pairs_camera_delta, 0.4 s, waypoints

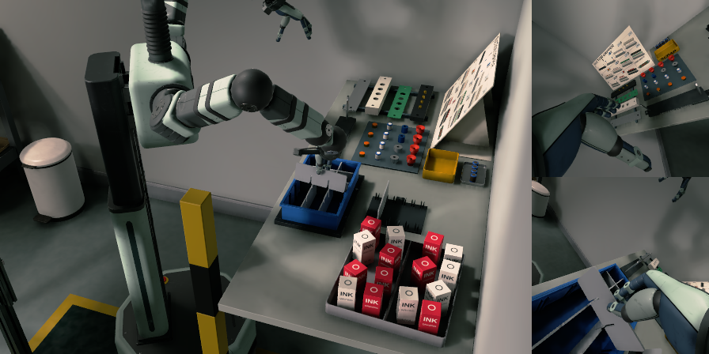R 150 -22 1644, -8 76 64, 10 -64 76, 0, tips 14 33 104, 17 45 106, 3 42 105, -10 39 102. L 88 -446 1870, 3 81 58, -99 12 -11, 81, tips 13 10 103, 18 -89 104, 3 -89 105, -11 -90 102. Base. Camera 1076, -3 -81 -58

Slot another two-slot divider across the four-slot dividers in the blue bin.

R: position x=+1 y=+8 z=+6 rotation rx=-0.1 ry=+0.4 rz=+0.1 thumb thumb_x=-2 thumb_y=+18 thumb_z=-8 index index_x=-1 index_y=-13 index_z=-6 middle middle_x=+0 middle_y=-2 middle_z=-1 ring ring_x=+0 ring_y=-2 ring_z=-1 | L: position x=+0 y=+0 z=+0 | base forward=+0 left=+0 turn_left=+0.0
